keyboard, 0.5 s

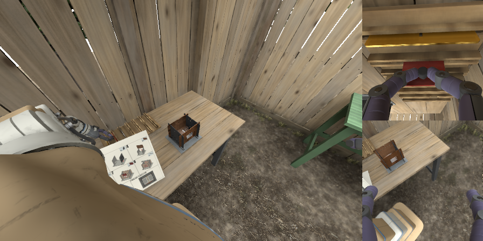R 343 159 102, -9 73 68, 100 8 5, 126, tips 0 -74 146, 0 74 147. L -463 646 473, 40 86 31, -65 3 76, 9, tips 0 14 145, 0 -12 145. Base. Head 36 46. Camera 713, 0 72 69, 100 0 0

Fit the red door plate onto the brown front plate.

L> d29 r71 w17 q4 x9
